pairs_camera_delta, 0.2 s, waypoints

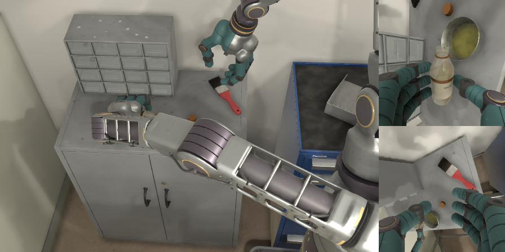R 110 -213 1543, -23 43 88, 87 50 -2, 50, tips 0 -41 232, 37 38 234, 0 38 234, -37 38 234. L -190 -28 1614, 18 -9 98, 6 99 8, 50, tips 0 40 232, 37 -36 234, 0 -38 234, -37 -37 234. Camera 1317, -5 -61 -79

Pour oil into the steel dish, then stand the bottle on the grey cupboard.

R: position x=+0 y=+0 z=+0 grip=-1 thumb thumb_x=+0 thumb_y=+0 thumb_z=+0 index index_x=+0 index_y=+0 index_z=+0 middle middle_x=+0 middle_y=+0 middle_z=+0 ring ring_x=+0 ring_y=+0 ring_z=+0 | L: position x=-1 y=+1 z=+0 grip=-14 thumb thumb_x=+0 thumb_y=-16 thumb_z=-4 index index_x=+0 index_y=+6 index_z=-2 middle middle_x=+0 middle_y=+8 middle_z=-2 ring ring_x=+0 ring_y=+6 ring_z=-1
